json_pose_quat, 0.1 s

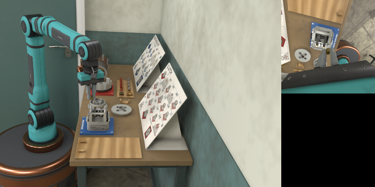R 348 -493 163, 1 0 -100, -95 -30 -1, 13. Camera 265 -1710 776, 23 87 -44, 97 -22 7
{"arm": {"position": [0.348, -0.493, 0.163], "rotation": [0.003, -0.808, 0.590, -0.004], "gripper": 0.013}}

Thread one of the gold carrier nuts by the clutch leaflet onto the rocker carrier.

{"arm": {"position": [0.346, -0.493, 0.154], "rotation": [0.001, -0.808, 0.590, -0.001], "gripper": 0.000}}
